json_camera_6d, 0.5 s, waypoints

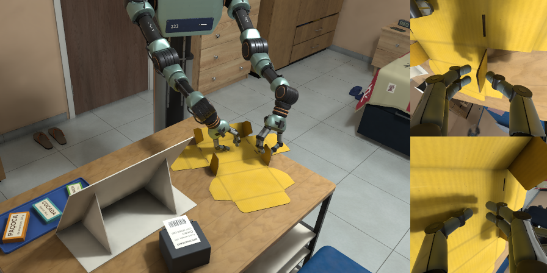R 107 37 1632, 49 59 65, 79 -60 -5, 22, tips 0 -19 143, 12 21 147, -12 21 147. L 244 57 1568, -32 94 9, 88 26 40, 25, tips 0 22 145, 12 -21 146, -12 -21 147. Base. Camera 955, 7 -83 -56
{"right": {"position": [0.107, 0.037, 1.632], "rotation": [-0.362, -0.536, 0.763, 0.795, -0.605, -0.049], "gripper": 0.022, "thumb": [0.000, -0.019, 0.143], "index": [0.012, 0.021, 0.147], "middle": [-0.012, 0.021, 0.147]}, "left": {"position": [0.244, 0.057, 1.568], "rotation": [-0.350, -0.212, 0.912, 0.879, 0.263, 0.398], "gripper": 0.025, "thumb": [0.000, 0.022, 0.145], "index": [0.012, -0.021, 0.146], "middle": [-0.012, -0.021, 0.147]}, "base": [0.000, 0.000, 0.000]}

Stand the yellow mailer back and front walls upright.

{"right": {"position": [0.106, 0.048, 1.642], "rotation": [-0.360, -0.543, 0.759, 0.795, -0.604, -0.054], "gripper": 0.052, "thumb": [0.000, -0.048, 0.148], "index": [0.012, 0.021, 0.147], "middle": [-0.012, 0.021, 0.147]}, "left": {"position": [0.246, 0.062, 1.565], "rotation": [-0.343, -0.214, 0.915, 0.880, 0.268, 0.392], "gripper": 0.009, "thumb": [0.000, 0.013, 0.145], "index": [0.012, -0.012, 0.147], "middle": [-0.012, -0.012, 0.146]}, "base": [0.000, 0.000, 0.000]}
